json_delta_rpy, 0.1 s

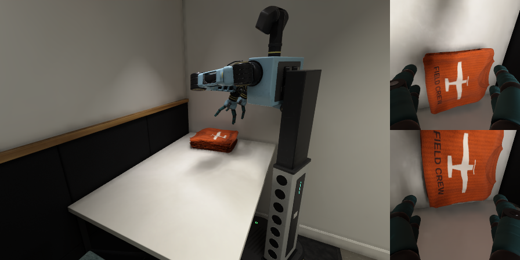R 439 -196 260, 37 20 -91, 80 44 42, 112, tips 19 -66 131, 19 66 131, -19 66 131, -19 -66 131. L 369 2 269, 31 16 -94, 83 43 35, 112, tips 19 67 131, 19 -66 131, -19 -66 131, -19 66 131. Base. Camera -487 991 606, 73 -61 -31, -65 -76 -3

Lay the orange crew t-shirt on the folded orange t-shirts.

{"right": {"position": {"x": 1.3, "y": 8.6, "z": 8.9}, "rotation": {"roll": -0.2, "pitch": 0.3, "yaw": 1.3}}, "left": {"position": {"x": 5.6, "y": 10.6, "z": 7.4}, "rotation": {"roll": -0.3, "pitch": 0.7, "yaw": -0.4}}}
